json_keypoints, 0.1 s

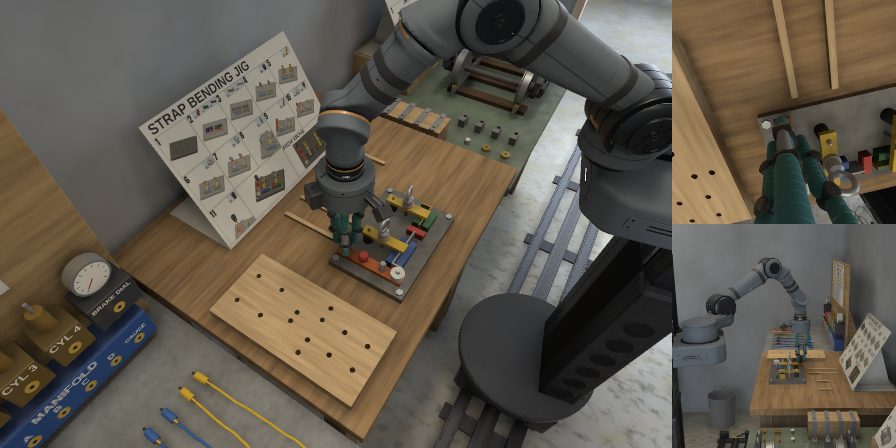R 539 276 58, 0 0 -100, 31 -95 0, 26. Base. Camera 355 756 741, 25 -58 -77, -93 -37 -2
{"arm": {"points": [539.1, 276.1, 177.9, 531.6, 297.8, 57.9, 546.1, 254.1, 57.9]}, "base": [0.0, 0.0, 0.000]}

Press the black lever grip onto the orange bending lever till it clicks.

{"arm": {"points": [539.3, 276.2, 176.9, 529.3, 305.0, 56.9, 548.4, 247.0, 57.0]}}
